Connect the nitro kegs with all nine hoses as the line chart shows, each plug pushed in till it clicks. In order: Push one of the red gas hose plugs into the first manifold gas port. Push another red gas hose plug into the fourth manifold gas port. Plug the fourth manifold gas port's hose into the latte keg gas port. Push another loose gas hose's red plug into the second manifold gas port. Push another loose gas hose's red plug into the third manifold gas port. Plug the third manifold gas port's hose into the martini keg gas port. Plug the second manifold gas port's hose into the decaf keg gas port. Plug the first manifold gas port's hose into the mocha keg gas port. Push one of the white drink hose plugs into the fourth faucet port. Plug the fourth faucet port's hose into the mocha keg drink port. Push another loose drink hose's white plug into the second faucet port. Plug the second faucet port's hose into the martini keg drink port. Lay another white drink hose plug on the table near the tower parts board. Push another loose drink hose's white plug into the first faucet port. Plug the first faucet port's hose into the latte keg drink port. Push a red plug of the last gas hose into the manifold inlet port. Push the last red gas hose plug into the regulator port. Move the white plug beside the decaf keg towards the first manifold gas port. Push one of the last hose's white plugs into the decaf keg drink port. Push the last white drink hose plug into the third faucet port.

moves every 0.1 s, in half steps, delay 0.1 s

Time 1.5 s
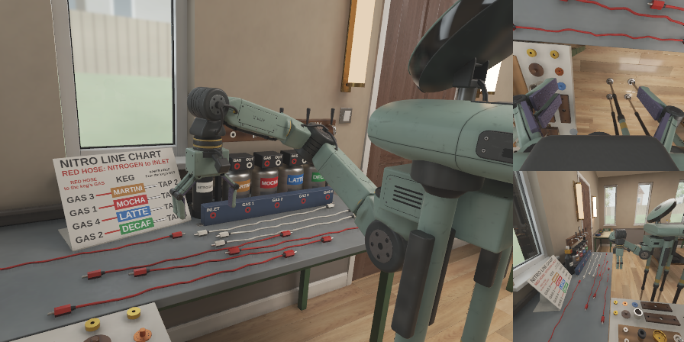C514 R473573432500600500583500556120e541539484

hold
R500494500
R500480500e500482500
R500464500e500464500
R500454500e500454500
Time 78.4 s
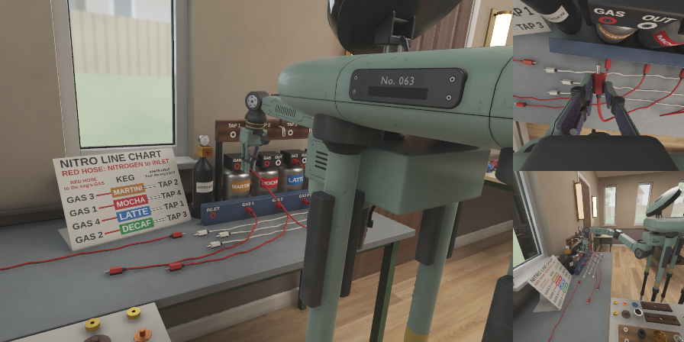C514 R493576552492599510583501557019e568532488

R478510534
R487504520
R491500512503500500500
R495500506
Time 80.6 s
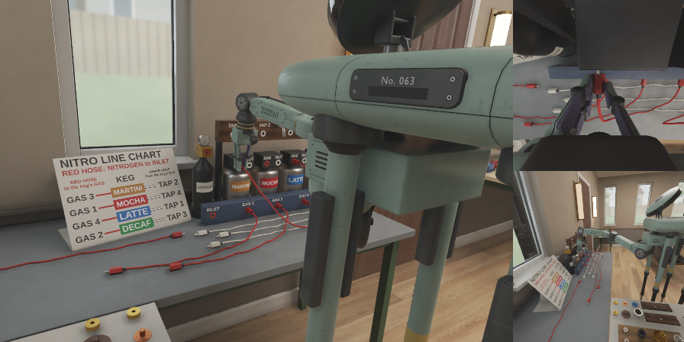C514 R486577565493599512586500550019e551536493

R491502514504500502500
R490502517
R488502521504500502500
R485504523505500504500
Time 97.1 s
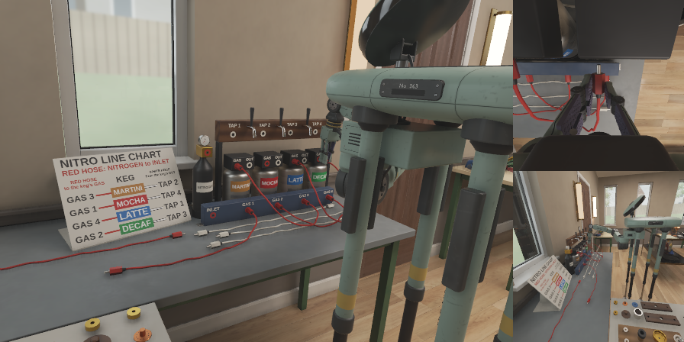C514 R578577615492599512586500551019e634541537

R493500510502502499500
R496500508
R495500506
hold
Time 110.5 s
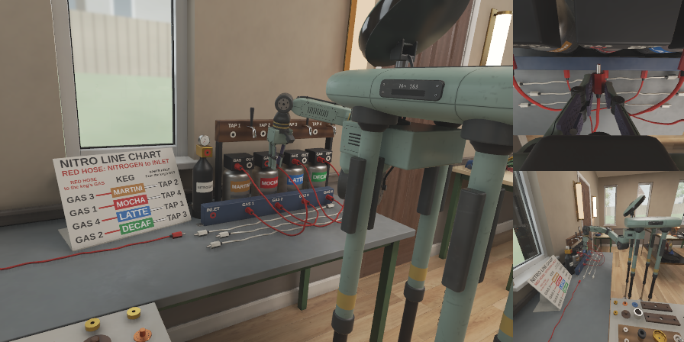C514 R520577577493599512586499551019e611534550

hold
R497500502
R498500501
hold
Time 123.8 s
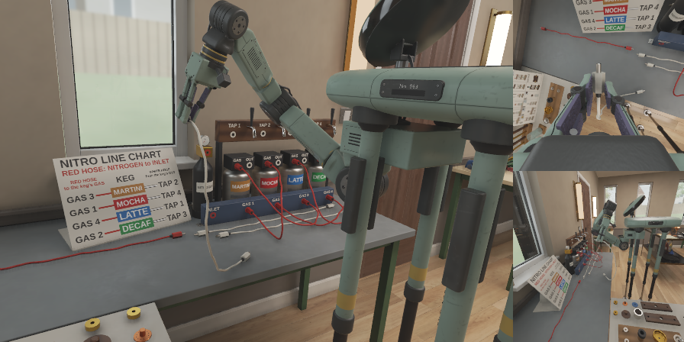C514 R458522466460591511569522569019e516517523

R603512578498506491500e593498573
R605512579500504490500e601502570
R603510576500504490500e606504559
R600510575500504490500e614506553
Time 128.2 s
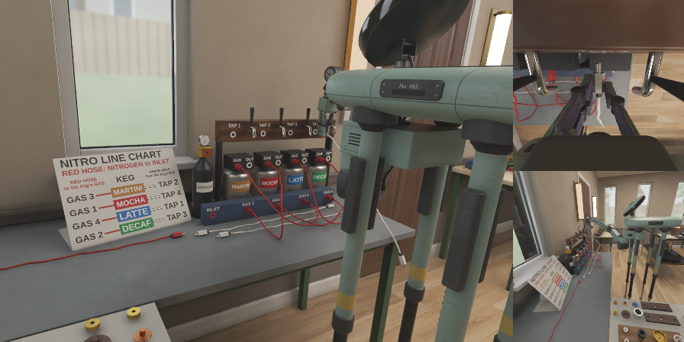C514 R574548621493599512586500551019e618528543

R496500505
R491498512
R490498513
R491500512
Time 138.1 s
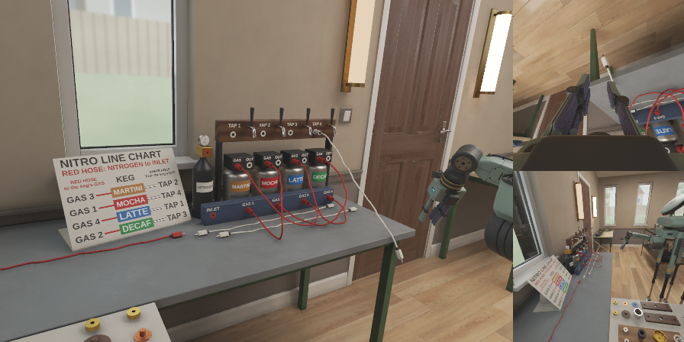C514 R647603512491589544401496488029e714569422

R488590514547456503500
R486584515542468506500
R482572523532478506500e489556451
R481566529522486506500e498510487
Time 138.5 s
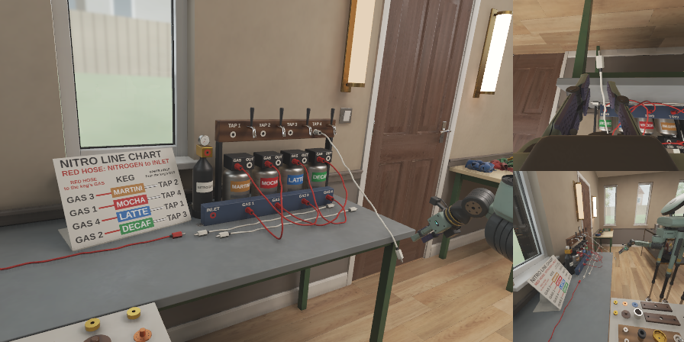C514 R644622515473572564410505456029e714593404

R487546527511494504500e503490510
R491530522e503488518
R497512512e503482518
R500506507e506480511
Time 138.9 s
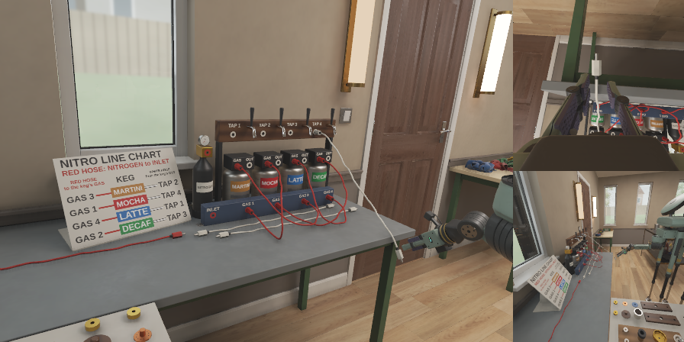C514 R641632520466563569413507451029e714593404

hold
hold
hold
R497514510e502490513
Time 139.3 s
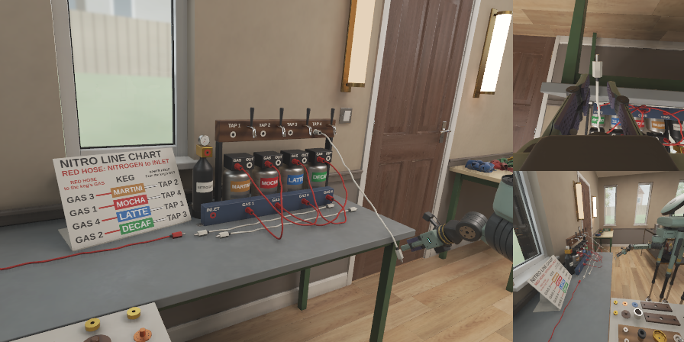C514 R641633521466564569413507451029e714591405

R498528521e503480525
R495538531e500476540
R492538536e497476547
R489532528e494486542
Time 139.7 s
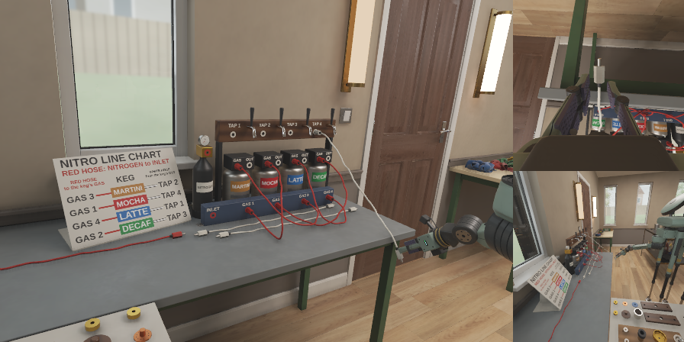C514 R640638525466564569413507451029e714587411

R491522522e495488531
R496510511e498496514
Re500500503
hold
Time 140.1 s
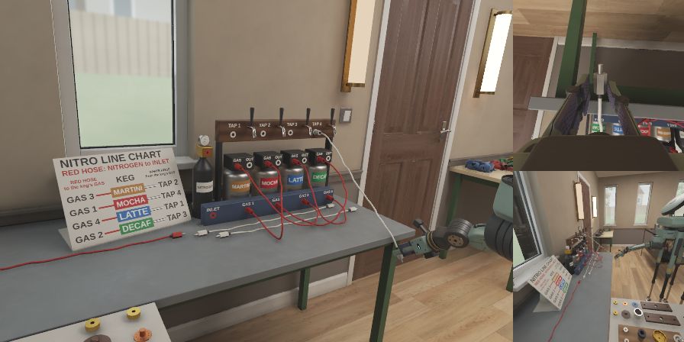C514 R638643530466564569413507451029e713585418

hold
R498500501500500500471
R497498502
R497486500496502498500
R497470500489504496500
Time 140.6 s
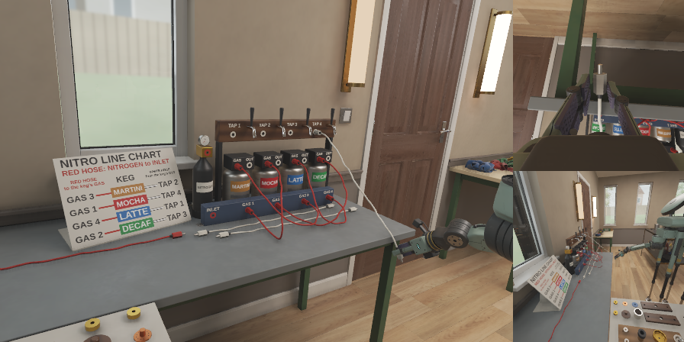C514 R638643530466564569413507451026e713585418

R498442501480508493500
R496418501471512491500
R491404494462522493500
R486398488456530495500
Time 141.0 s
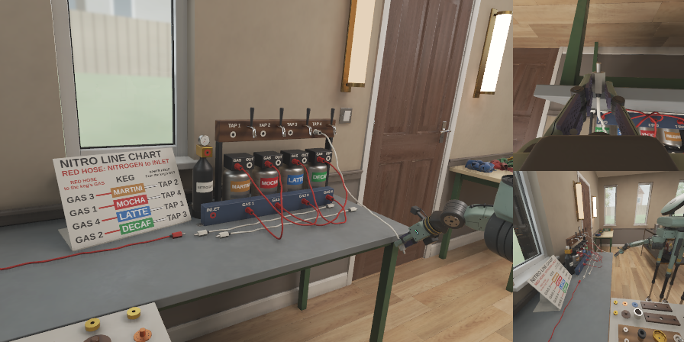C514 R637631530473574562411504456019e713570426

R483398480452538498500
R478402474450544502500
R471400467452548506500e451416551
R461400461454548509500e449420542
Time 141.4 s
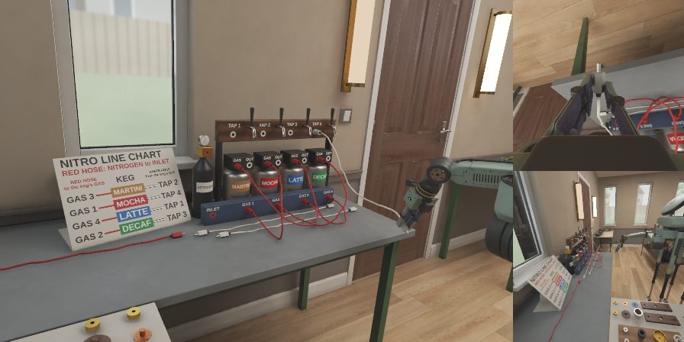C514 R634610526488592538402495481019e705548439

R453400453460548510500
R446404448463548510500e461460531
R440410442467546509500e467476529
R437416442472544509500e471490529
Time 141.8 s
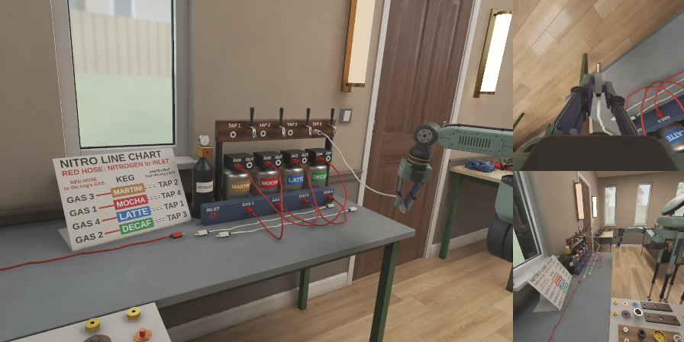C514 R624589517490599514403488519019e696534446

R440424442478542507500e473492525
R444434447480538507500e476480515
R452446456485530506500
R463458467489524506500
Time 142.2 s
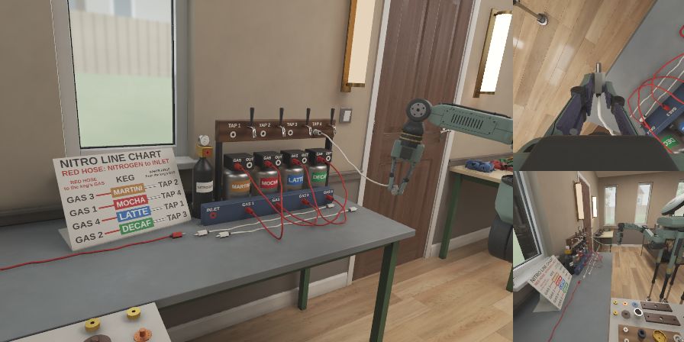C514 R612573504487599500414489549019e690531451

R476472478492516506500
R486484488495510504500e495504506
R492492493e498510507
Re498506504
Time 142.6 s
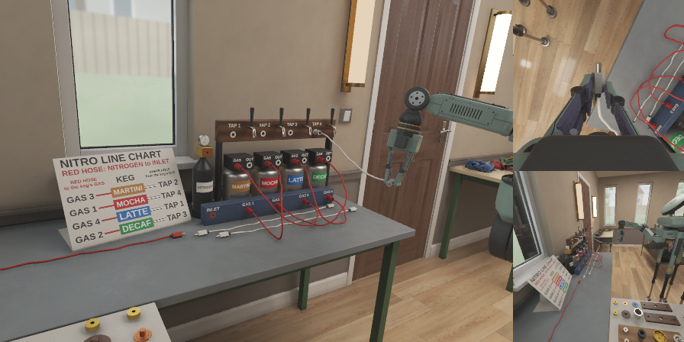C514 R606566499483599496421489560019e688528451

hold
hold
B501500500
B506501500
B516502500
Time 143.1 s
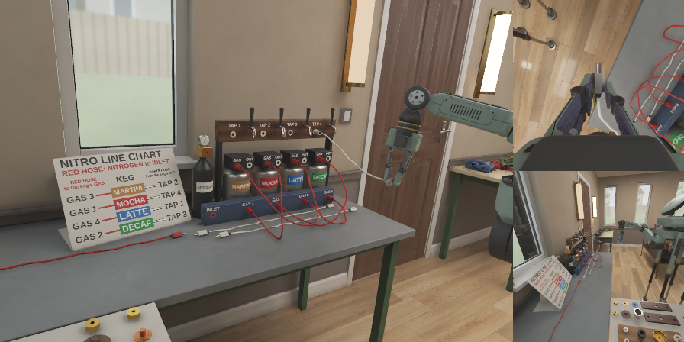C514 R606565499483599496421489561019e688529452

B528503500
R498504504497500500500 B539503500
B549504500
B556505500
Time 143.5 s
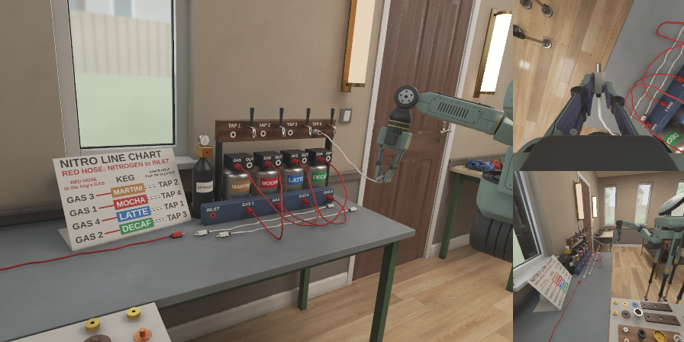C514 R599565507483598495421489561019e681529461

B561506500
B565507500
R500500500 B566507499
B564506499
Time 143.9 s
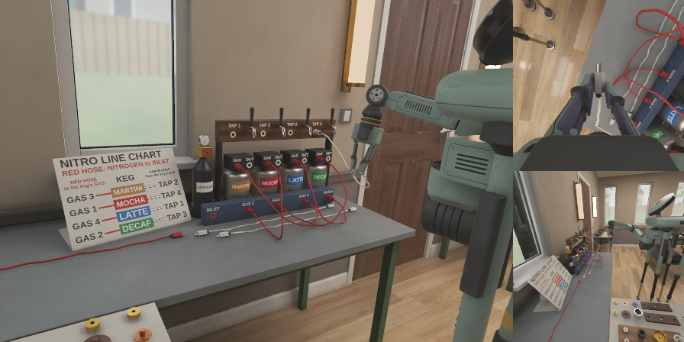C514 R584565528483598495421490561019e666529482

B562506500
B558506500
B549505500
B540504500
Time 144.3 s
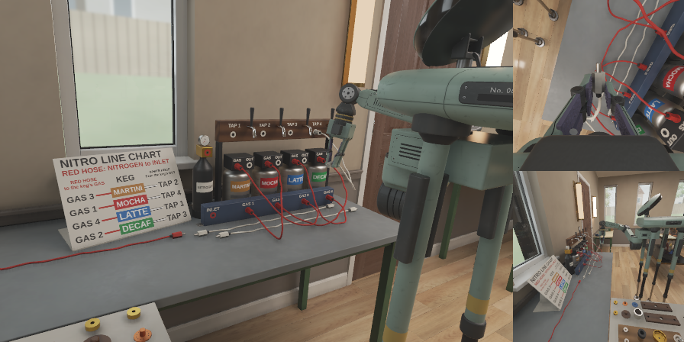C514 R568566551484598495421490561019e650529504

R503496498503500500500 B530502500
B520502500
B509501500
hold
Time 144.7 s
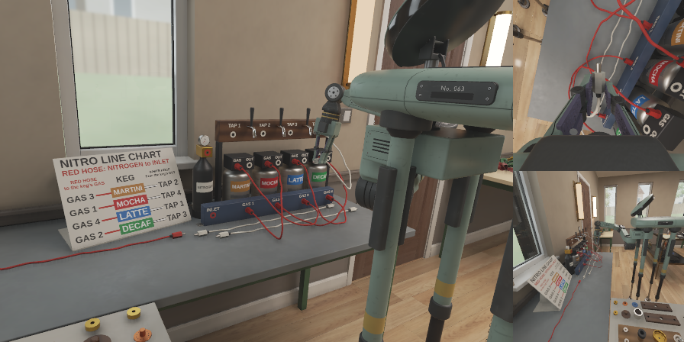C514 R560566563484599495421490561019e642529515

hold
hold
hold
hold
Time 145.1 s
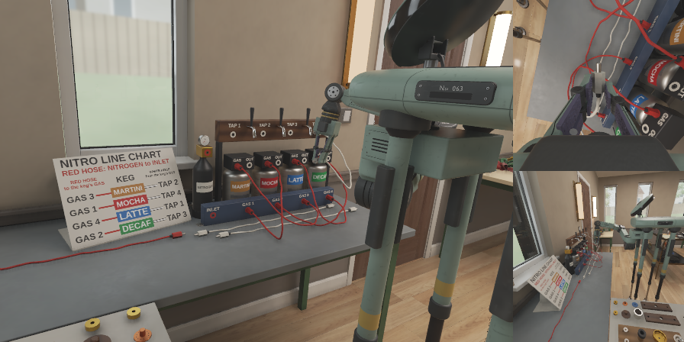C514 R560566562483599496421489561019e642529515

hold
hold
R494500502501510502500
R488502504501524502500
R480504507504542502500e501508504
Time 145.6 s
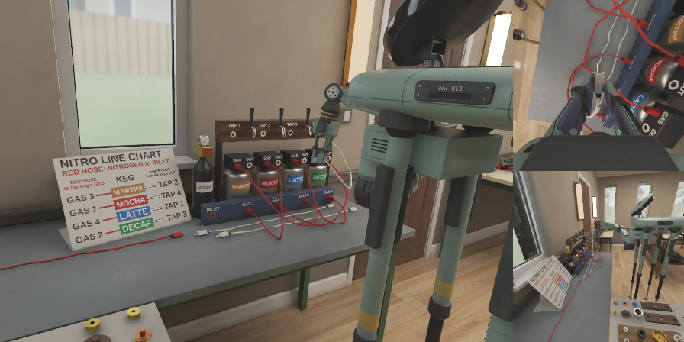C514 R559566563482598497425489565019e642529515

R473506510506558505500e501522512
R468506511506566505500e497512510
R468506511506568505500e490506513
R467506512508570504500e485504516
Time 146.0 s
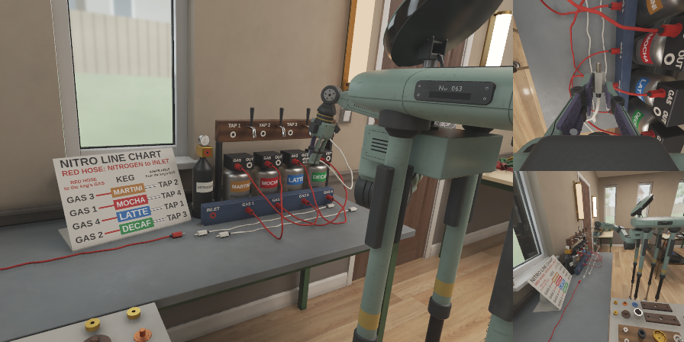C514 R553567565481598509460484590019e642531517

R467506512510570503500e476506525
R467506512508572501500e468494524
R468506511508570501500e460492527
R468506511509572498500e451484528
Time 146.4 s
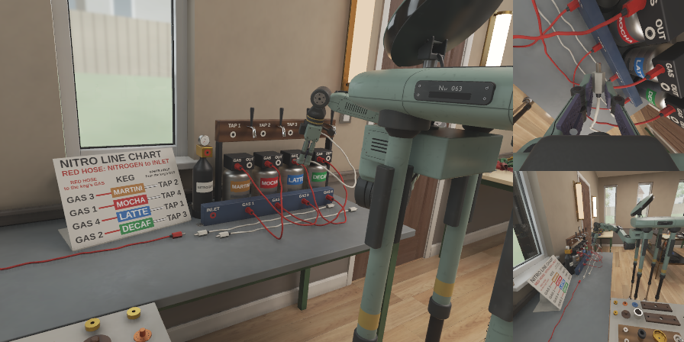C514 R546568567488597523510478597019e637531521

R468508511509572498500e445492536
R468512514509572496500e433482534
R471520519511568492500
R475530526515566487500
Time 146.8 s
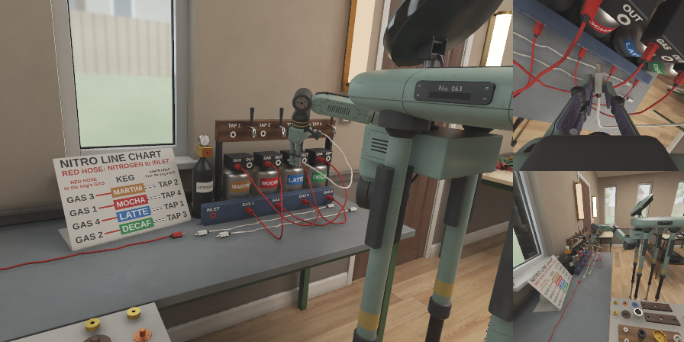C514 R539571570505595532556471577019e625528528

R477538532518560484500
R476534542515546487500
R474522546508526491500e431500521
R479510538502510496500e455502513
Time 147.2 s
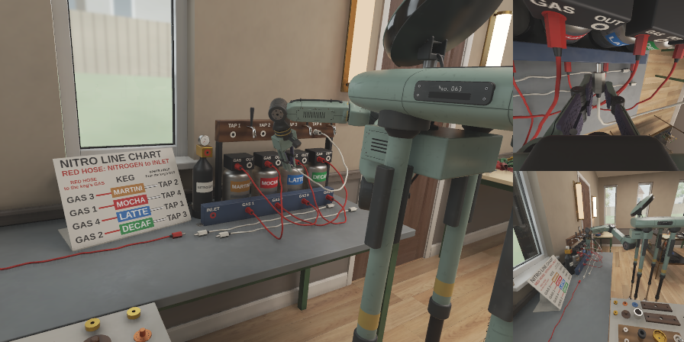C514 R534578578528589535577457547019e606524534

R486502525502502499500
R492500513
R496500508
hold
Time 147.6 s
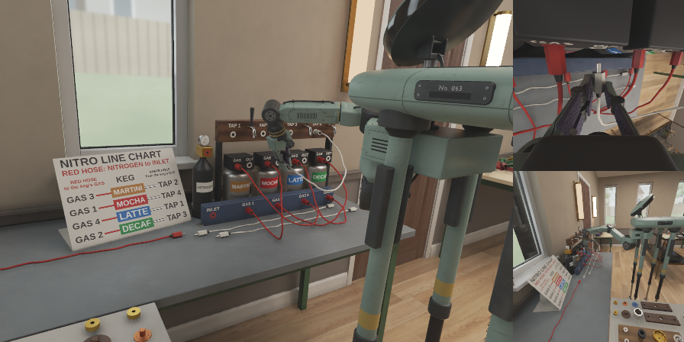C514 R531579583530589535578456545019e599524536

R500500503
R498498501
hold
hold
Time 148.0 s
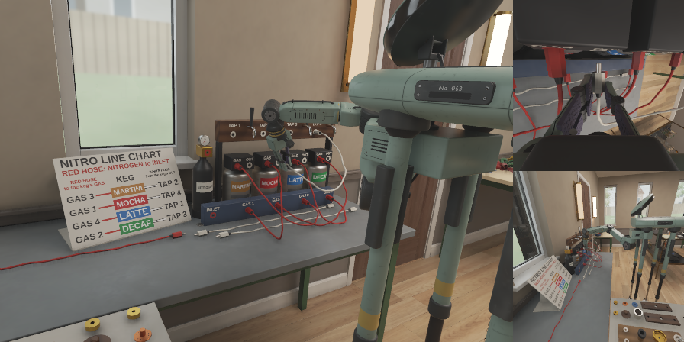C514 R531578584530589535578456545019e599525536

hold
R495500506
R491498512
R490500513
R491500514
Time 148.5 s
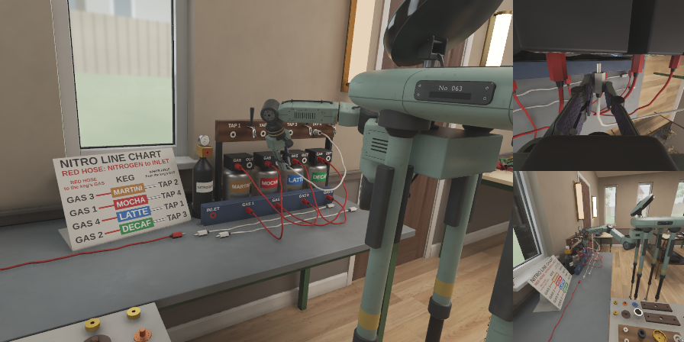C514 R530578585530589535578456545019e598525537

R492500513
R496500511
R496500508
R496500505
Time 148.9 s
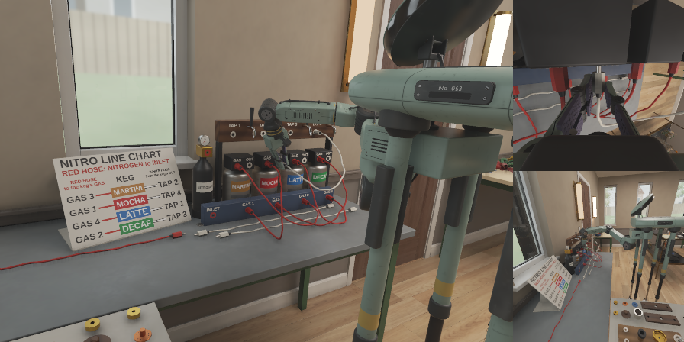C514 R528578588530589535578456545019e595526538

hold
hold
R496500508
R494500512
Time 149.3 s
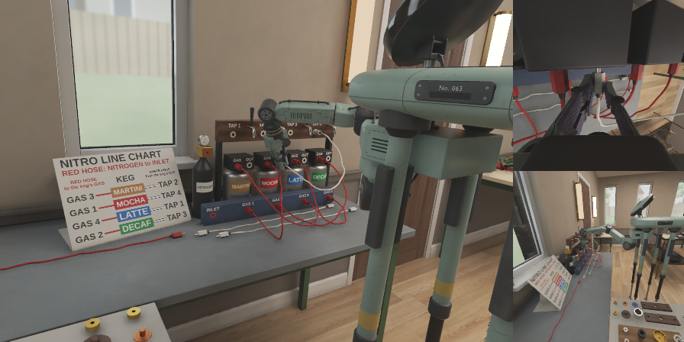C514 R528578588531589534578456545019e595526538

R492502516504498502500
R490502520
R488502521505498504500
R486502525e493498500
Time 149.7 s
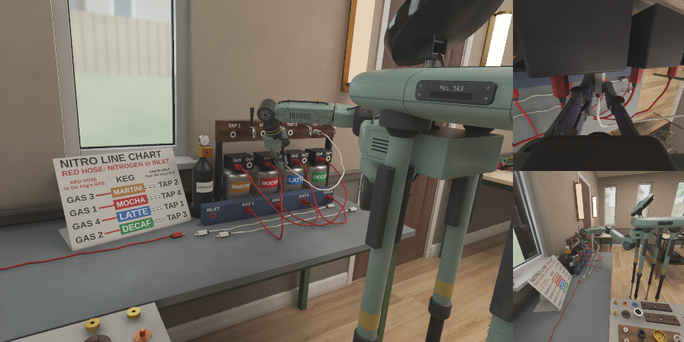C514 R527578589531589535577456545019e594527538

R486504528
R486504528
hold
hold
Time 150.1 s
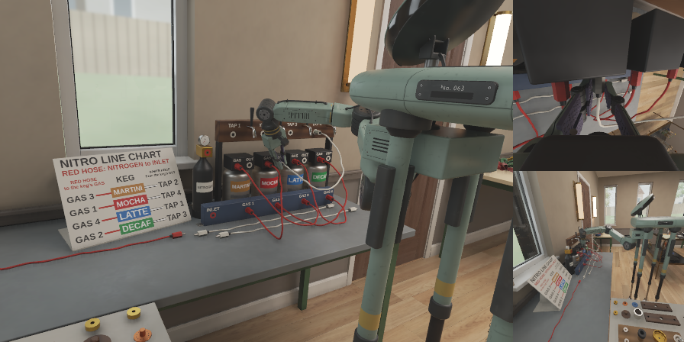C514 R527578590531589534578456545019e592527538

R493502515505498504500
R496502508502498503500
R500500503501500502500
R500500497
R500500497500500500500
